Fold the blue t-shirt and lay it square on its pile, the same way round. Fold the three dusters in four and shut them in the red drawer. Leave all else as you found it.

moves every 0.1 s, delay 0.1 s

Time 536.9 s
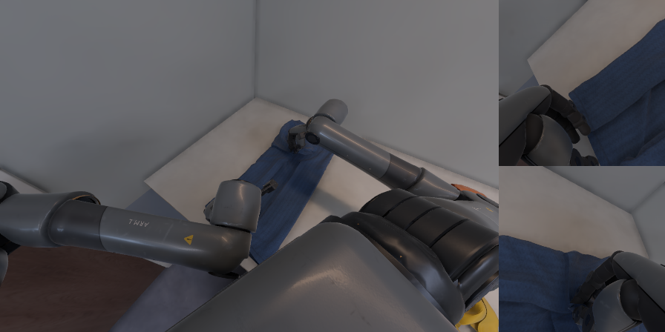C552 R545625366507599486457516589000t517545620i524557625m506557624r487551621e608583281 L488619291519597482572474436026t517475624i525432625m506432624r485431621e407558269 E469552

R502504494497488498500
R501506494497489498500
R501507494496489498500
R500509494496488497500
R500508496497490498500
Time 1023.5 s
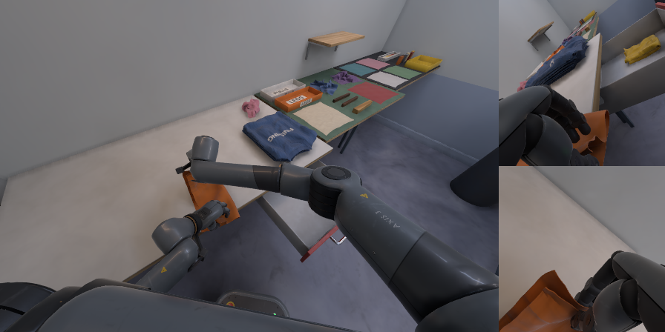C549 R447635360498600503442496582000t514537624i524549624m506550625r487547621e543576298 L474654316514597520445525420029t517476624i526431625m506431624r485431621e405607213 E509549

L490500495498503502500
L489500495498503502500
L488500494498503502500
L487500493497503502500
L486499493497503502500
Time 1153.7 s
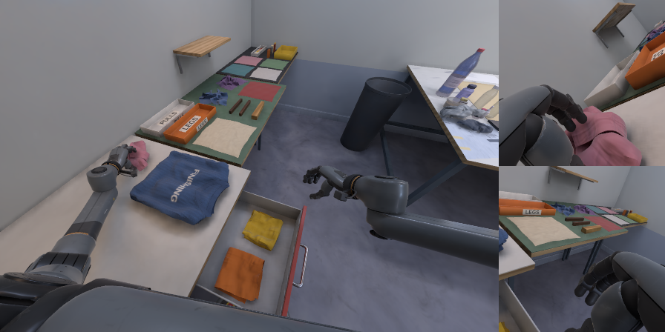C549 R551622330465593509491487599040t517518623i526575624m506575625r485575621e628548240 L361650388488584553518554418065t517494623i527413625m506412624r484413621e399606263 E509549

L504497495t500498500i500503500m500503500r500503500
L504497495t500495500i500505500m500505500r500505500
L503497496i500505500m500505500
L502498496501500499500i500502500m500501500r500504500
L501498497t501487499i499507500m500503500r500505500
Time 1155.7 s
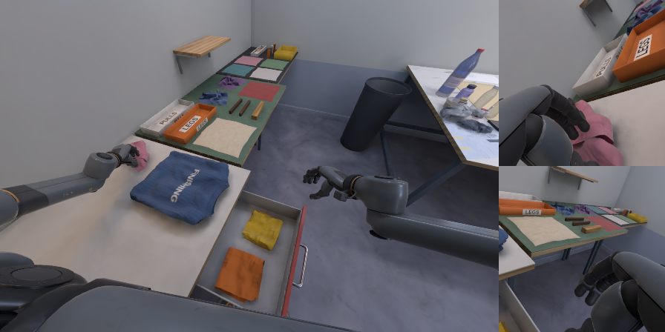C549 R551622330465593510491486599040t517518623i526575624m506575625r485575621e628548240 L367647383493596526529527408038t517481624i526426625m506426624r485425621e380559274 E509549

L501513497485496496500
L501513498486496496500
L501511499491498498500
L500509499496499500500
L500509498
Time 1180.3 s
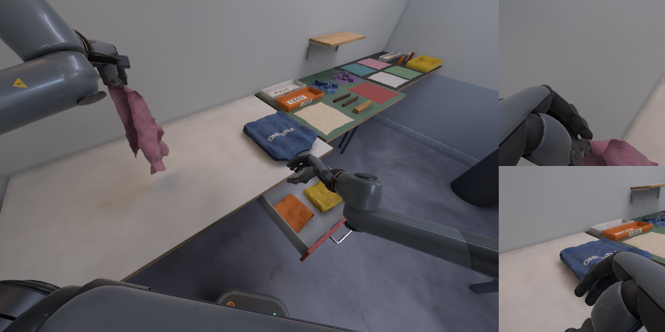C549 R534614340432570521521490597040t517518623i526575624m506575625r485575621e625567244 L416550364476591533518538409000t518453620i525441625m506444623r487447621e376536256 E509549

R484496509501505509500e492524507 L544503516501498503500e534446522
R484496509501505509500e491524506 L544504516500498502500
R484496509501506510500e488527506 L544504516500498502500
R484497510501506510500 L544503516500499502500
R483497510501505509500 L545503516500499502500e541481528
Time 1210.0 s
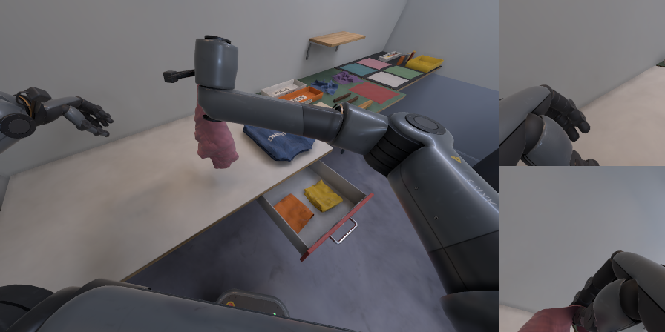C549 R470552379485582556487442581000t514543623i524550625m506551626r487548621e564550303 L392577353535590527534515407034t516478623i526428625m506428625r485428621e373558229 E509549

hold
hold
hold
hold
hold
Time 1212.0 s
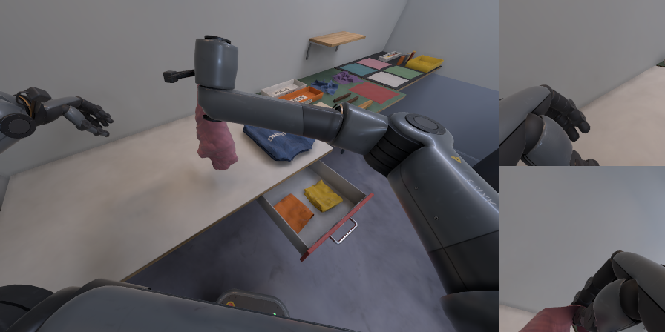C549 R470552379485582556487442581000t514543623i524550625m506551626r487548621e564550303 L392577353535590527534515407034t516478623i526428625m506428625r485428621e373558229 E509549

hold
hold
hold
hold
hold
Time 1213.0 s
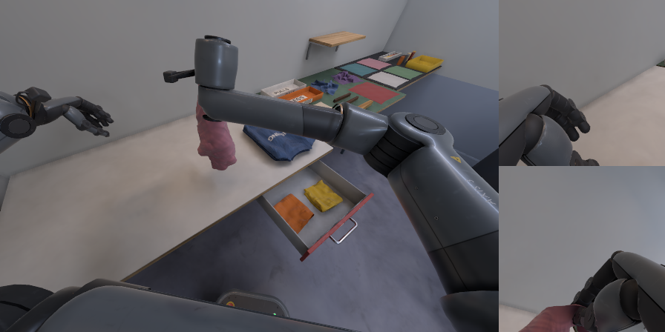C549 R470552379485582556487442581000t514543623i524550625m506551626r487548621e564550303 L392577353535590527534515407034t516478623i526428625m506428625r485428621e373558229 E509549

hold
hold
hold
hold
hold
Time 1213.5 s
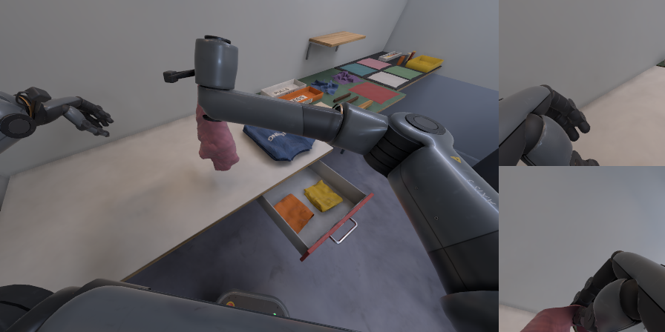C549 R470552379485582556487442581000t514543623i524550625m506551626r487548621e564550303 L392577353535590527534515407034t516478623i526428625m506428625r485428621e373558229 E509549

hold
hold
hold
hold
hold
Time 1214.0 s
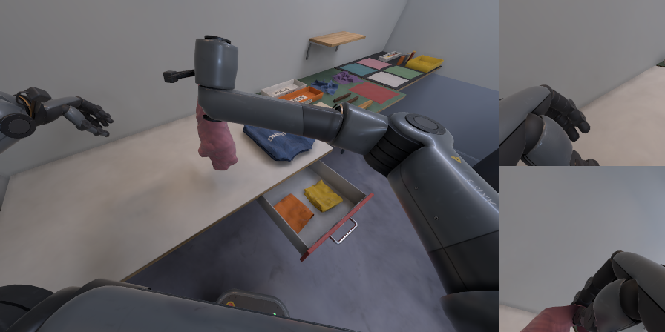C549 R470552379485582556487442581000t514543623i524550625m506551626r487548621e564550303 L392577353535590527534515407034t516478623i526428625m506428625r485428621e373558229 E509549

hold
hold
hold
hold
hold
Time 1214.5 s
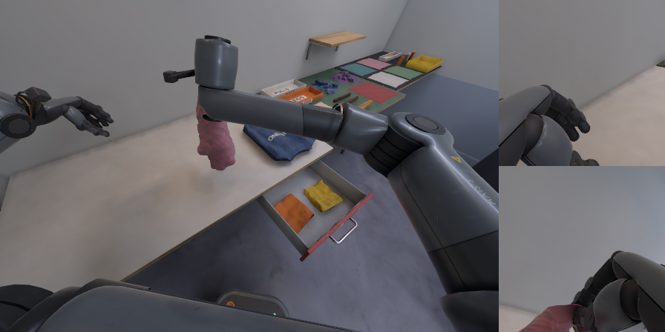C549 R470552379485582556487442581000t514543623i524550625m506551626r487548621e564550303 L392577353535590527534515407034t516478623i526428625m506428625r485428621e373558229 E509549

hold
hold
hold
hold
hold
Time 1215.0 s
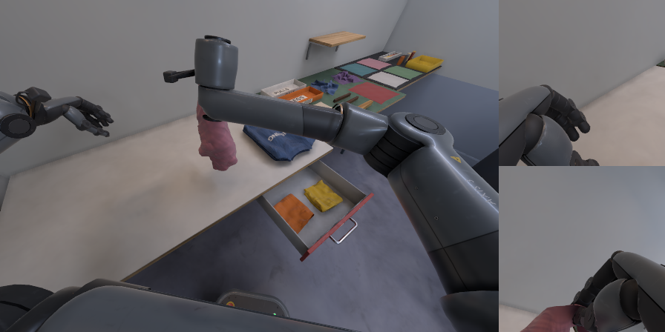C549 R470552379485582556487442581000t514543623i524550625m506551626r487548621e564550303 L392577353535590527534515407034t516478623i526428625m506428625r485428621e373558229 E509549

hold
hold
hold
hold
hold
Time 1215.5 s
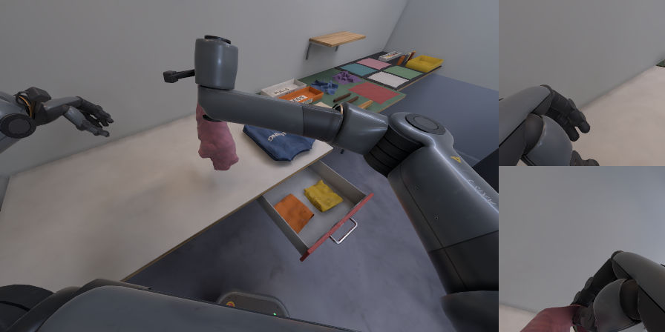C549 R470552379485582556487442581000t514543623i524550625m506551626r487548621e564550303 L392577353535590527534515407034t516478623i526428625m506428625r485428621e373558229 E509549

hold
R500499497500494499500 L499503497500500497500
R499499494499488498500 L497505495501499494500
R500499493499485497500 L497506493501499493500
R500499492499485497500 L498507493501500493500
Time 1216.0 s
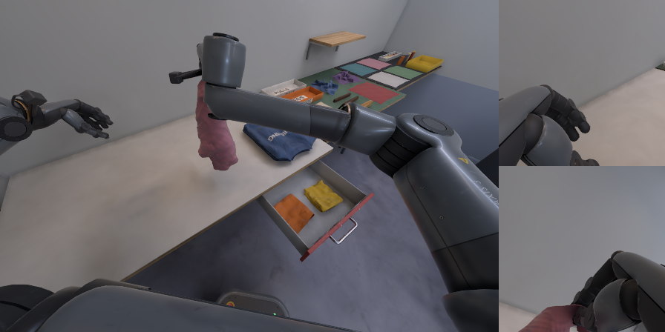C549 R469552377480583553477444579000t514543623i524550625m506551626r487548621e567550303 L392578352540587528535513407034t516478623i526428625m506428625r485428621e374560228 E509549

R500499493499485497500 L498507494502500494500
R499499494499485498500 L498507495502500494500
R499499493499485498500 L499507495501500493500e503507492
R499499493499486497500 L499507494501500493500e503506491
R499499493499486497500i498477488 L500507494501500494500
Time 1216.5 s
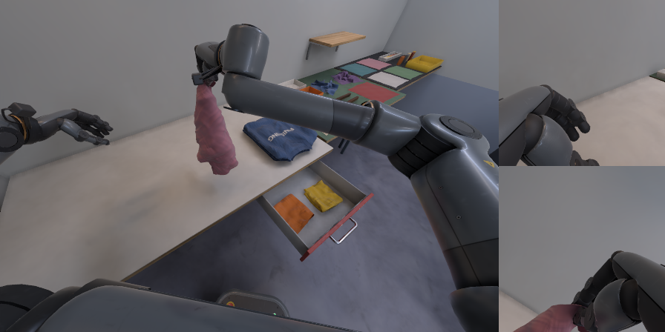C549 R468552373471585545453447570000t514543623i524550625m506551626r487548621e575549301 L391582349550581530537511408034t516478623i526428625m506428625r485428621e375565223 E509549

R498500493499485497500e509490497 L500506495501500494500
R499499493499485497500e510485496 L500506495501500493500
R499500493499485497500 L501507495501500493500
R499500493499485497500 L501507495501500493500
R498499493499485497500 L501506495502500494500
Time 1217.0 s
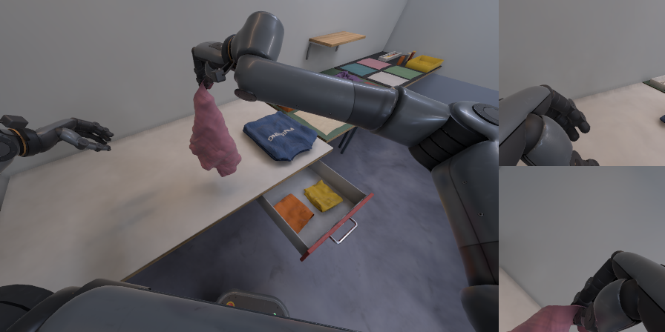C549 R467552369465587534433451555000t513543623i524549625m506551626r487548621e579543300 L392585346560573532538509408034t516478623i526428625m506428625r485428621e377569220 E509549

R499499494499486497500 L501508495502500494500
R499499494499486497500 L502507495501500493500t500497500i500503500m500503500r500503500
R499499493500485497500 L501507495501500493500t501496500m500501500
R498500493501484498500 L502507495501500494500t501488498i499507499m500503499
R498500493502484498500 L503507496501500495500t500498500i500502500m500501500
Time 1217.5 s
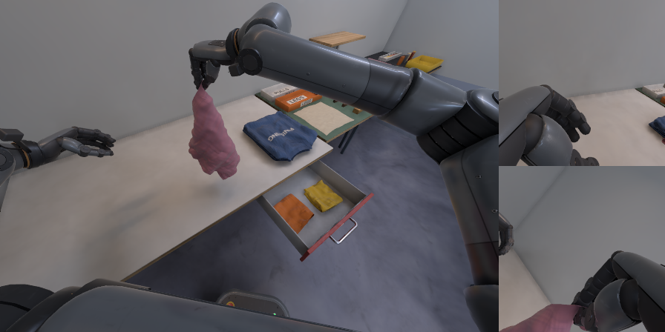C549 R466552366462589524418455535000t513543623i524549624m506552627r487548621e579539299 L392589344568565534539507408028t517475623i526431625m506429625r485430621e380575216 E509549

R499500493502484497500 L504507496501499495500t500502500i500499500m500501500
R499499493502484497500 L505506496501499494500t500505501
R499499493502484497500 L505507496501500494500
R498500492502484497500 L506507497502500494500
R498500493502484497500 L506507497502500494500
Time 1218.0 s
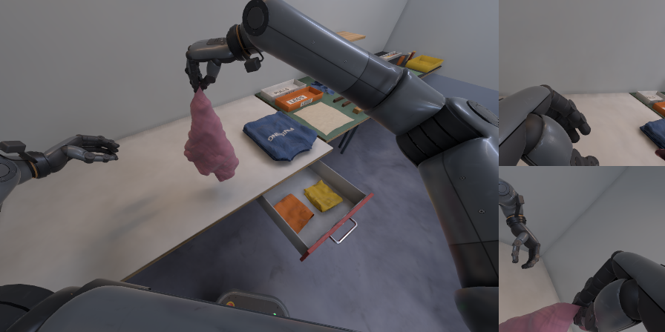C549 R465552361460590515409459505000t513543623i524549624m506552627r487548621e573543302 L395593342575555536541504409028t517475623i526431625m506431624r485431621e383581213 E509549

R498500493502484497500 L507507497501500494500
R498500493502484497500e484498502 L508507497501500495500
R498500493502484497500e482496502 L508507497501500495500
R498499493502484497500e481496503 L508507497501499494500e505505495
R498499493502485497500e480496502 L509507497501499494500e505504495
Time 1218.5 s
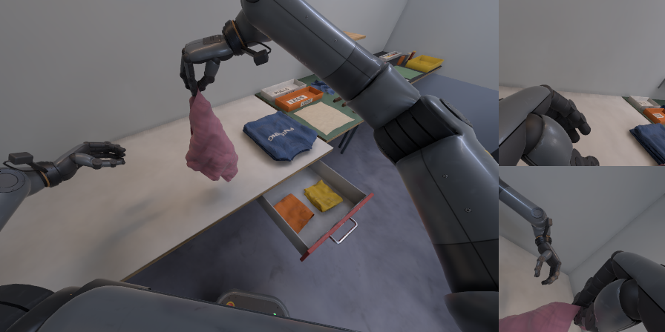C549 R464551357461592507409463479000t513543623i524548624m506553627r487548621e566543303 L399596340580547538542502409028t517475623i526431625m506431624r485431621e386584211 E509549

R498500493502485497500e479494501 L510507497501500494500e506506496
R498500493502484497500e477493501 L510507498502500494500e506508497
R498500494502485498500e476491500 L509506498501500495500e506507497
R499500497501491498500 L506504499500500497500e504505498
R500500499500497499500 L502501500e501502499
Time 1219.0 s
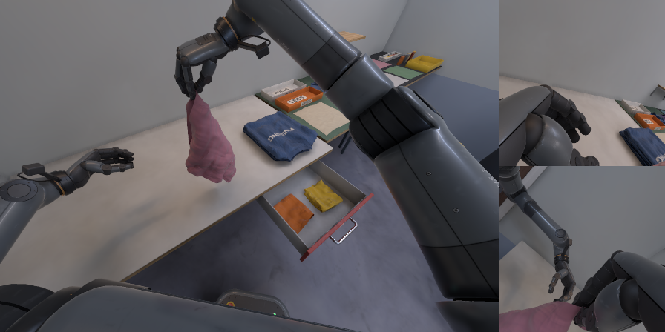C549 R464552354465594500418469453000t512543623i524548624m506553627r487548621e553539303 L405599339584538539542500409028t517475623i526431625m506431624r485431621e390588209 E509549

hold
hold
hold
hold
L500501500
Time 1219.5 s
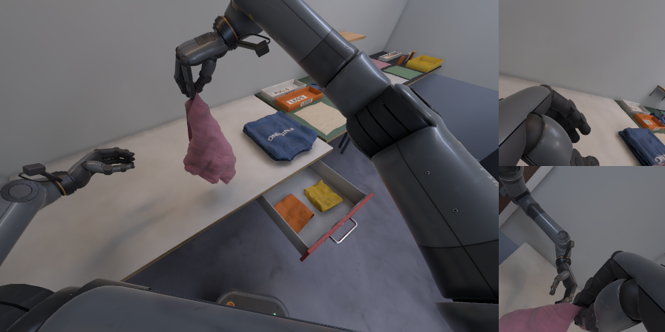C549 R463552354465594500418469452000t512543623i524548624m506553627r487548621e552539303 L405599339584538539542500409028t517475623i526431625m506431624r485431621e389588209 E509549

R501500501 L500501500
hold
hold
hold
hold
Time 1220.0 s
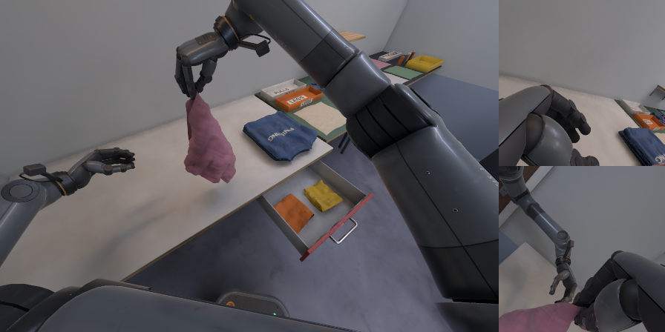C549 R464552354465594500418469452000t512543623i524548624m506553627r487548621e552539303 L405600339584538539542500409028t517475623i526431625m506431624r485431621e389588209 E509549

hold
hold
hold
hold
hold
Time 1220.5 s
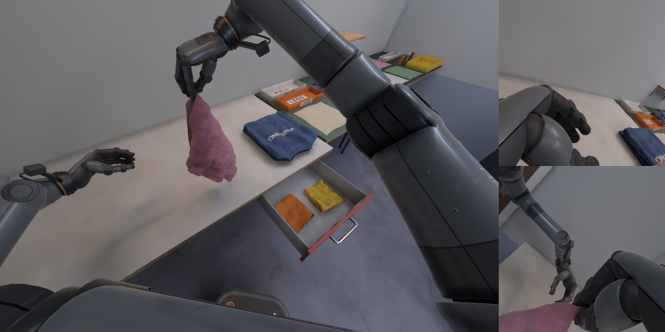C549 R464552354465594500418469452000t512543623i524548624m506553627r487548621e552539303 L405600339584538539542500409028t517475623i526431625m506431624r485431621e389588209 E509549

hold
hold
hold
hold
hold
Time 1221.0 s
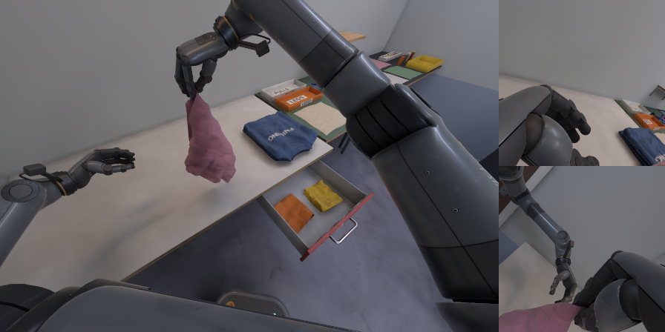C549 R464552354465594500418469452000t512543623i524548624m506553627r487548621e552539303 L405600339584538539542500409028t517475623i526431625m506431624r485431621e389588209 E509549

hold
hold
hold
hold
hold
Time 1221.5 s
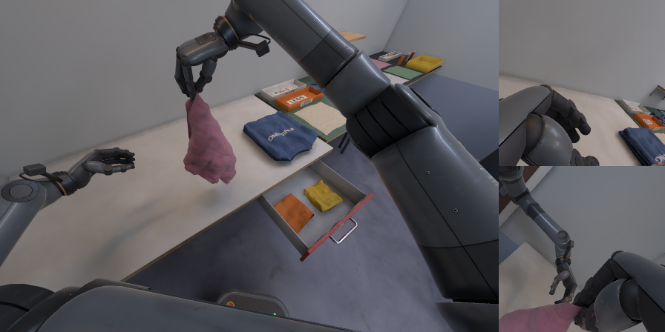C549 R464552354465594500418469452000t512543623i524548624m506553627r487548621e552539303 L405600339584538539542500409028t517475623i526431625m506431624r485431621e389588209 E509549

hold
L505497507501506499500t500499500i500501500m500501500r500501500
L511493513501512497500
L513491516500515497500
L513492516500515497500
L513491516500515497500
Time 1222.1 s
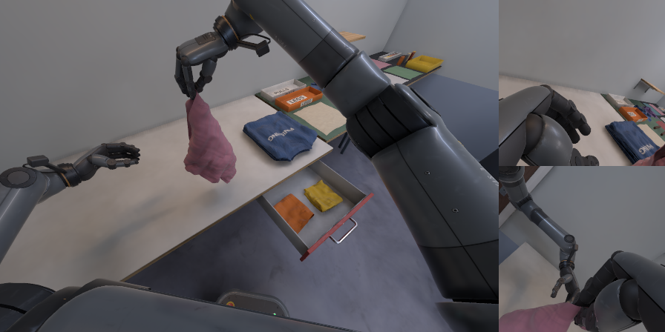C549 R464552354465594500418469452000t512543623i524548624m506553627r487548621e552539303 L409597344590535527529499404026t517474623i525432625m506432624r486432621e387591219 E509549

L513490515501515497500
L513491515501514497500
L513492516500514497500
L513491516500515497500
L513491516501515497500
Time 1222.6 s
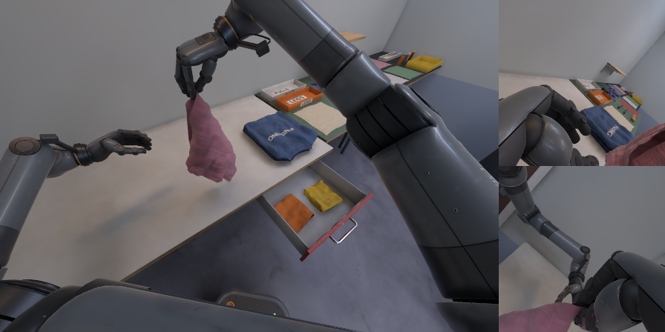C549 R464552354465594500418469452000t512543623i524548624m506553627r487548621e552539303 L416593351596529501502499400026t517474623i525432625m506432624r486432621e384593239 E509549

L513491516501514497500
L513492515500513497500
R500500499 L508495509500508499500
hold
L500499499500500500500
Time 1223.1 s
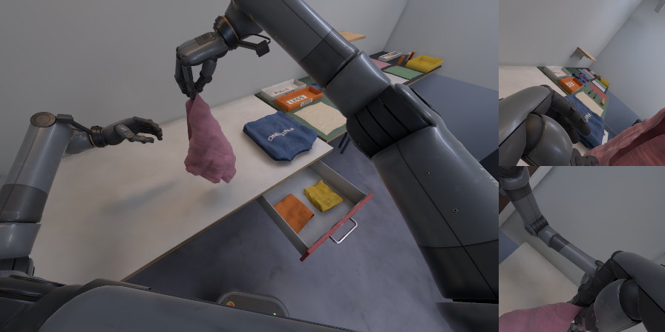C549 R464552354465594500418469452000t512543623i524548624m506553627r487548621e552539303 L422589358594525478477500403026t517474623i525432625m506432624r486432621e385592257 E509549

hold
hold
hold
hold
hold
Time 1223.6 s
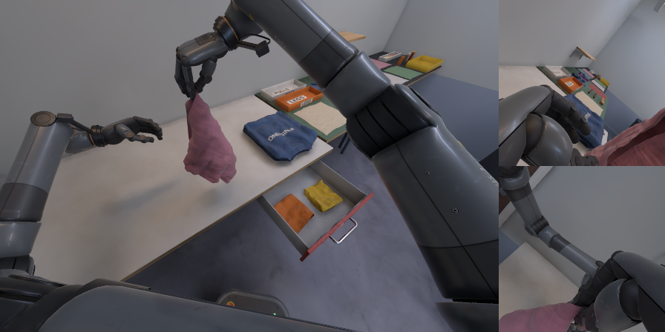C549 R464552354465594500418469452000t512543623i524548624m506553627r487548621e552539303 L422588358595524478478500403026t517474623i525432625m506432624r486432621e385592258 E509549

hold
hold
hold
hold
hold
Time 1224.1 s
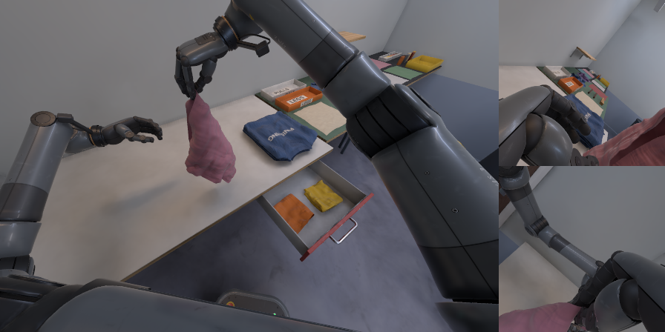C549 R464552354465594500418469452000t512543623i524548624m506553627r487548621e552539303 L422588358595524478478500403026t517474623i525432625m506432624r486432621e385592258 E509549

hold
hold
hold
hold
R503501495499499494500 L502501495
R506502489497499489500 L503501491
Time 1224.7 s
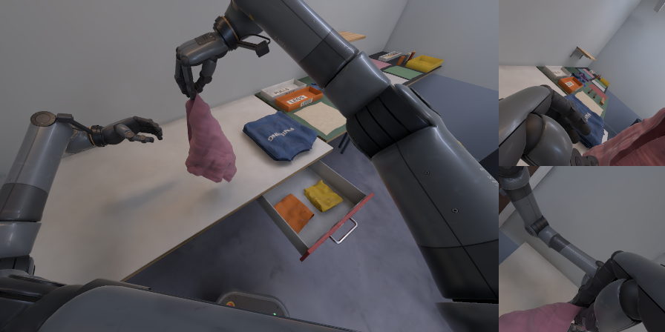C549 R464552354466594500417470452000t512543623i524548624m506553627r487548621e552538303 L422589358595524478478500403026t517474623i525432625m506432624r486432621e385592257 E509549

R506502486497499487500 L503501488
R506501486497498487500 L504500488
R506502487497498486500 L504501489e497499488
R506503488497499486500 L503501490
R506504488497499486500 L503502489
